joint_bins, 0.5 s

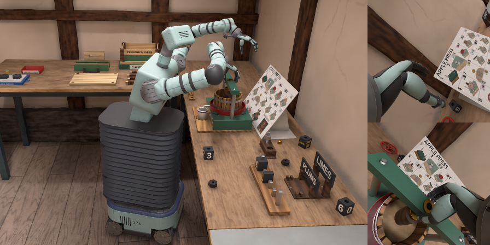R joints 126 33 -67 105 113 -112 121, 461 89 1015, 0 -1 -100, 96 28 -1, 34, tips 13 14 104, 19 61 105, 3 61 105. L joints 62 114 -18 108 123 -60 32, 539 360 1111, 33 -9 -94, -91 24 -34, 71, tips 13 3 105, 18 -81 105, 3 -81 105. Torso joints 123. Base. Camera 561 -1702 1689, -17 87 -47, 98 21 3

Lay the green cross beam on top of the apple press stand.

126 128 127 129 126 129 128 112 126 105 134 129 143 132 128 137 130 128 127 128 128 128 127 128 227 128 128 128 128 128 128 128 128 128 128 128 128 128
